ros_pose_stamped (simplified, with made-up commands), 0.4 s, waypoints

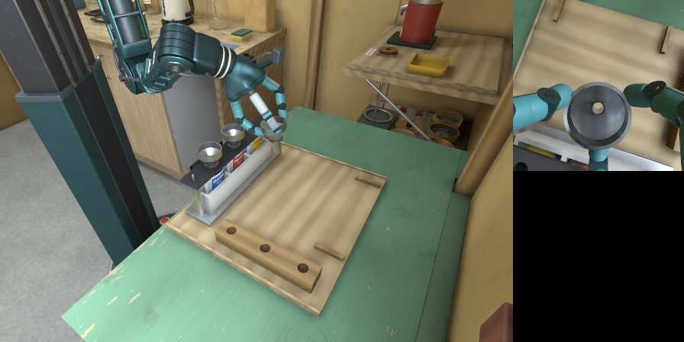R 427 -191 211, 53 -13 -84, -62 -73 -28, 50, tips 0 -34 152, 29 17 152, -28 16 152. Base. Camera 415 -757 560, -4 76 -64, 100 2 -3
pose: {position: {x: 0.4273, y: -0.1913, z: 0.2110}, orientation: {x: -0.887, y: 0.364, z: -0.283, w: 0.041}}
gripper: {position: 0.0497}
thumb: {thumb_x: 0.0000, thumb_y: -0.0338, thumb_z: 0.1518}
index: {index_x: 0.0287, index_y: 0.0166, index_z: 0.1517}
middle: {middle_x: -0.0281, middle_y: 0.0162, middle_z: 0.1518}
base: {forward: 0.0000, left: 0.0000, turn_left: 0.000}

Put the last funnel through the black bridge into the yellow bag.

pose: {position: {x: 0.3897, y: -0.0981, z: 0.2134}, orientation: {x: -0.904, y: 0.287, z: -0.308, w: 0.071}}
gripper: {position: 0.0351}
thumb: {thumb_x: 0.0000, thumb_y: -0.0226, thumb_z: 0.1484}
index: {index_x: 0.0130, index_y: 0.0073, index_z: 0.1458}
middle: {middle_x: -0.0122, middle_y: 0.0069, middle_z: 0.1456}
